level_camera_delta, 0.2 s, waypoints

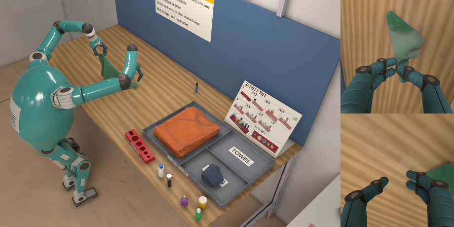R -255 1327 1797, -1 100 1, -95 -1 32, 35, tips 0 -26 146, 12 26 147, -12 25 147. L -489 1233 1963, 27 95 14, -70 30 -65, 0, tips 0 7 142, 12 -10 146, -12 -11 146. Base. Camera 1488, -1 68 74, 100 1 0

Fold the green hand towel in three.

R499505506500497500501t500500500i500500500m500500500 L500500500t500485493i500514493m500516493
